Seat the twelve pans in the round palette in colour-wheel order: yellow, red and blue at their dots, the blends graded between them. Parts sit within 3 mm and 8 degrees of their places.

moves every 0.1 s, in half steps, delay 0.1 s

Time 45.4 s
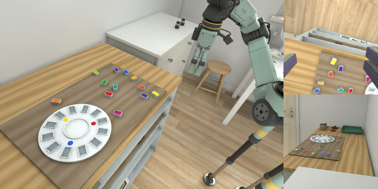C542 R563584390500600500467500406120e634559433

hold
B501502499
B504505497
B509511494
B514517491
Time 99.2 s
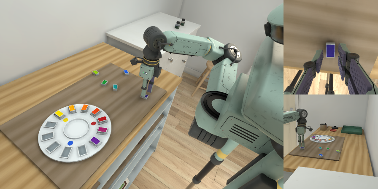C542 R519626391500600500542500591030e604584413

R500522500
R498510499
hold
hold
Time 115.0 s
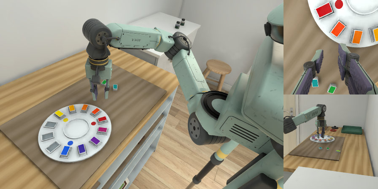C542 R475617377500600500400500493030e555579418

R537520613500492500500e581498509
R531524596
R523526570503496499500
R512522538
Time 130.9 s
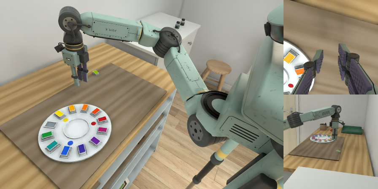C542 R448616396500600499541500591030e537573410

R523516619502544501500
R524520615502542501500
R520524599500536500500
R512526568500526500500
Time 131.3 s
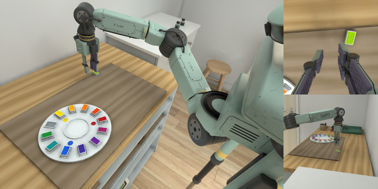C542 R453619418500600500564500577030e541574412

R506522536503516499500
R502512513
R501502503
hold
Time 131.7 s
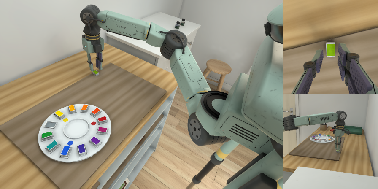C542 R455623427500600500574500567030e543577413

hold
R500516500500496500500
R500530500
R500532500
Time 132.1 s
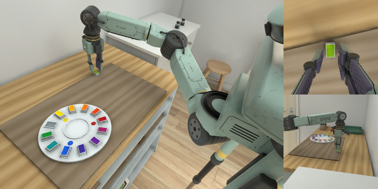C542 R455626427500600500573500569030e543578414

R500520500500498500500
R500510500
hold
hold
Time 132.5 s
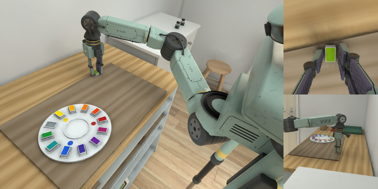C542 R455629427500600500572500569030e543579415

hold
R500500500499500502485
hold
hold
hold
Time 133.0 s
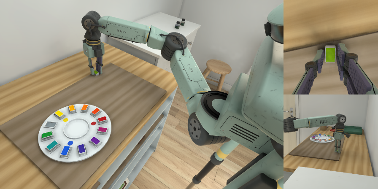C542 R455629427499600500572500569020e544579415

hold
hold
R501484498501500498493
R499454497
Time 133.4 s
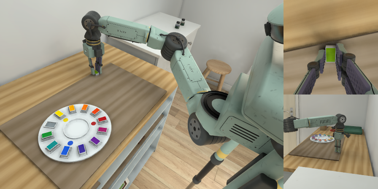C542 R455628427500600500572500569020e543579415

R496436484500496500500
R491440462500490500500
R480456432500484500500
R473472402500476500500
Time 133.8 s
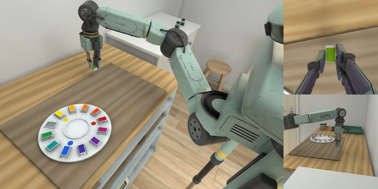C542 R453617422500600500569500572020e542574412

R470488384500472500500
R470496376498470499500
R469500378498470499500
R468500375498468499500
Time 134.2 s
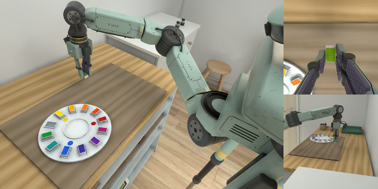C542 R447615398500600500553500585020e536571409

R469500378499470502500
R469500378499470502500
R469504378500470500500
R468508375498468499500
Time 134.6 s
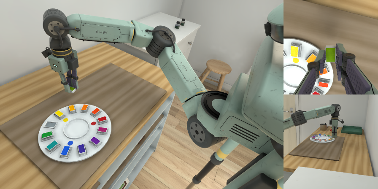C542 R440615369500600500530500595020e523570400

R469514381498470499500
R471520386499472502500
R475524403499476502500
R483526431499482502500
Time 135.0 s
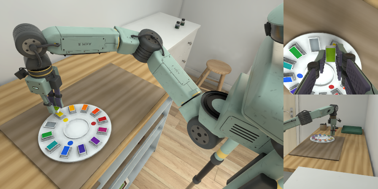C542 R434619346500600500510500599020e510572391

R491522462
R497512486500496500500
hold
hold
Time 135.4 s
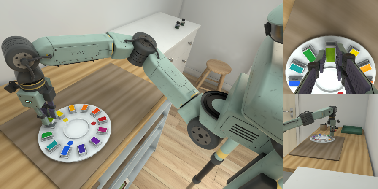C542 R432622341500600500505500600020e508573389

hold
R500510500
R500522500
R499524502
R499516502
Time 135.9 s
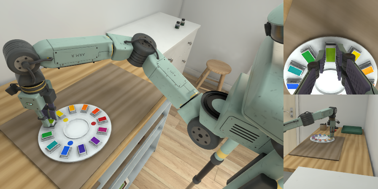C542 R432625341500600500505500600020e507575389

R500510500
R500508500
hold
hold
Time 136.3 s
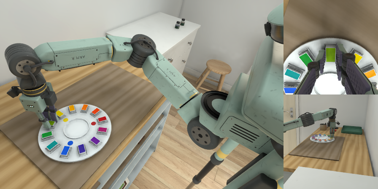C542 R432627341500600500505500600020e507575390

hold
R500500500500502500510
hold
hold
hold
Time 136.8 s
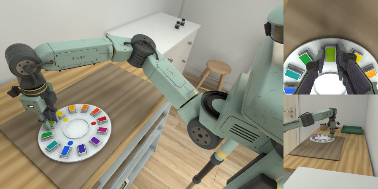C542 R432627341500600500506500600029e507575390

R500490500
R500470500
R504444500
R512424500
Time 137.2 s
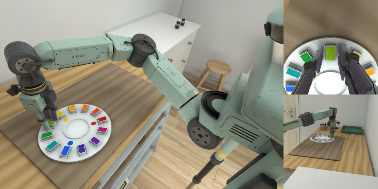C542 R432623341500600500506500600030e508573389

R522412499
R532414498
R539424498
R542434497
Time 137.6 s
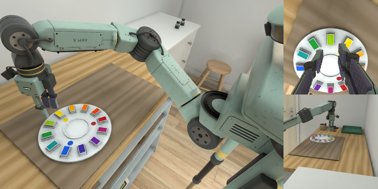C542 R436607341500600500506500600030e511566388

R537452497
R527470498
R517484499
R507494500
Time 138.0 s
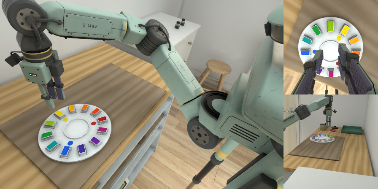C542 R444596340500600500506500600030e516560388

hold
hold
hold
hold
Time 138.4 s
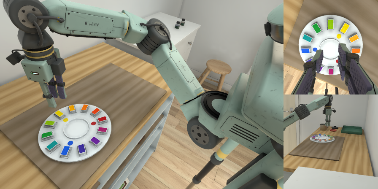C542 R445595340500600500506500600030e516560388

hold
hold
hold
hold
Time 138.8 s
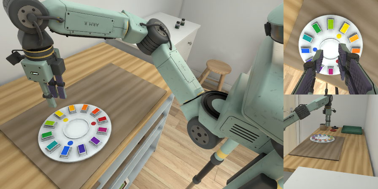C542 R445595340500600500506500600030e516560388

hold
hold
hold
hold
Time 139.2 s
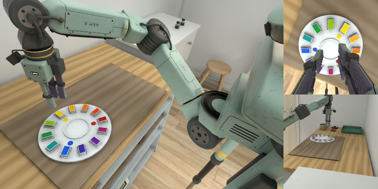C542 R445595340500600500506500600030e516560388

done
